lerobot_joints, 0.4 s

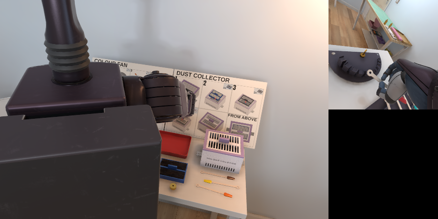R joints 53 31 -78 83 91 -56 -60, 449 -23 56, 1 0 -100, -15 99 0, 0, tips 15 29 90, 16 46 92, 6 37 54, -8 33 50, -17 32 46. Torso joints 752. Base. Camera -360 -62 722, 81 -22 -55, -23 -97 5
{"j1.pos": 53.1, "j2.pos": 31.2, "j3.pos": -77.9, "j4.pos": 83.0, "j5.pos": 91.3, "j6.pos": -55.7, "j7.pos": -59.8, "grip.pos": 0, "thumb_x.pos": 14.6, "thumb_y.pos": 29.3, "thumb_z.pos": 90.4, "index_x.pos": 15.8, "index_y.pos": 45.7, "index_z.pos": 91.9, "middle_x.pos": 5.5, "middle_y.pos": 36.7, "middle_z.pos": 54.1, "ring_x.pos": -8.2, "ring_y.pos": 33.0, "ring_z.pos": 49.9, "little_x.pos": -17.3, "little_y.pos": 32.3, "little_z.pos": 45.5, "t1.pos": 751.6, "forward.pos": 0.0, "left.pos": 0.0, "turn_left.pos": 0.0}

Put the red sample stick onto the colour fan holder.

{"j1.pos": 54.9, "j2.pos": 21.7, "j3.pos": -83.2, "j4.pos": 84.5, "j5.pos": 92.1, "j6.pos": -64.6, "j7.pos": -71.1, "grip.pos": 0, "thumb_x.pos": 15.6, "thumb_y.pos": 34.5, "thumb_z.pos": 88.0, "index_x.pos": 16.9, "index_y.pos": 40.8, "index_z.pos": 88.7, "middle_x.pos": 5.5, "middle_y.pos": 36.7, "middle_z.pos": 54.5, "ring_x.pos": -8.4, "ring_y.pos": 33.2, "ring_z.pos": 50.1, "little_x.pos": -16.8, "little_y.pos": 32.2, "little_z.pos": 45.7, "t1.pos": 751.5, "forward.pos": 0.0, "left.pos": 0.1, "turn_left.pos": 0.0}
